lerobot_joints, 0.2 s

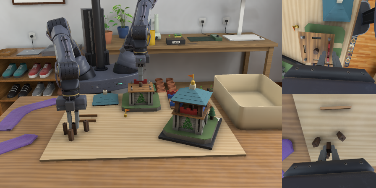R joints 0 58 -11 51 -13 64 16, 661 -280 57, 9 -3 -100, 30 95 0, 15. L joints -26 31 -6 98 -18 59 101, 450 91 141, 0 0 -100, -94 34 0, 21. Torso joints 489. Base. Camera 1653 -374 588, -86 33 -38, 37 93 -2
{"right_j1.pos": 0.2, "right_j2.pos": 58.2, "right_j3.pos": -10.8, "right_j4.pos": 51.4, "right_j5.pos": -13.4, "right_j6.pos": 64.0, "right_j7.pos": 16.4, "right_grip.pos": 14, "left_j1.pos": -25.5, "left_j2.pos": 31.0, "left_j3.pos": -5.8, "left_j4.pos": 98.2, "left_j5.pos": -18.2, "left_j6.pos": 59.4, "left_j7.pos": 101.1, "left_grip.pos": 19, "t1.pos": 489.1, "forward.pos": 0.0, "left.pos": 0.0, "turn_left.pos": 0.0}

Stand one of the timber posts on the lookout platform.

{"right_j1.pos": -0.9, "right_j2.pos": 56.5, "right_j3.pos": -10.9, "right_j4.pos": 50.3, "right_j5.pos": -13.3, "right_j6.pos": 67.1, "right_j7.pos": 16.5, "right_grip.pos": 0, "left_j1.pos": -24.4, "left_j2.pos": 28.2, "left_j3.pos": -6.1, "left_j4.pos": 97.3, "left_j5.pos": -17.9, "left_j6.pos": 62.6, "left_j7.pos": 98.7, "left_grip.pos": 19, "t1.pos": 489.1, "forward.pos": 0.0, "left.pos": 0.0, "turn_left.pos": 0.0}
